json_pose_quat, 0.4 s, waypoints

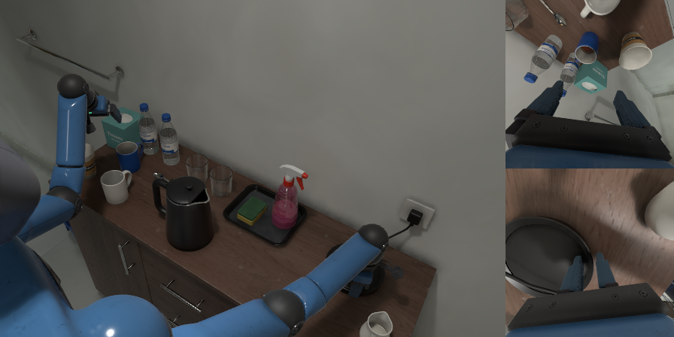R 692 -386 35, 0 0 -100, -94 -34 0, 26. L 635 527 275, 48 27 -84, -57 82 -6, 94. Camera -27 -468 1059, 63 39 -67, 55 -83 4
{"right": {"position": [0.692, -0.386, 0.035], "rotation": [0.001, 0.819, -0.574, -0.002], "gripper": 0.026}, "left": {"position": [0.635, 0.527, 0.275], "rotation": [0.280, -0.294, 0.912, 0.057], "gripper": 0.094}}

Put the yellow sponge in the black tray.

{"right": {"position": [0.692, -0.386, 0.023], "rotation": [0.000, 0.818, -0.575, -0.001], "gripper": 0.008}}
